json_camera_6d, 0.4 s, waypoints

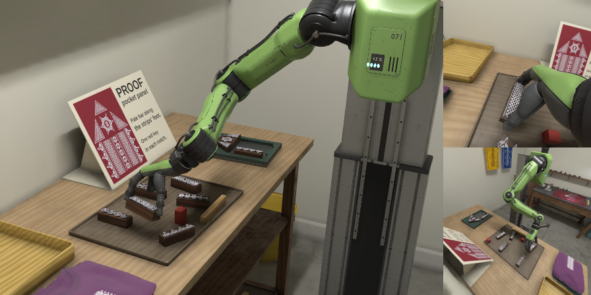R -202 146 1583, -30 95 11, -78 -31 54, 94, tips 14 -8 124, 24 100 125, 6 101 125, -10 43 56. Base. Camera 854, 3 -92 -39
{"arm": {"position": [-0.202, 0.146, 1.583], "rotation": [-0.546, -0.073, -0.835, -0.782, -0.312, 0.539], "gripper": 0.094, "thumb": [0.014, -0.008, 0.124], "index": [0.024, 0.100, 0.125], "middle": [0.006, 0.101, 0.125], "ring": [-0.010, 0.043, 0.056]}, "base": [0.000, 0.000, 0.000]}

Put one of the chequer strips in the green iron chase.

{"arm": {"position": [-0.163, 0.139, 1.586], "rotation": [-0.174, 0.102, -0.979, -0.972, -0.180, 0.154], "gripper": 0.079, "thumb": [0.016, 0.016, 0.128], "index": [0.023, 0.086, 0.127], "middle": [0.006, 0.090, 0.126], "ring": [-0.010, 0.043, 0.056]}, "base": [0.000, 0.000, 0.000]}
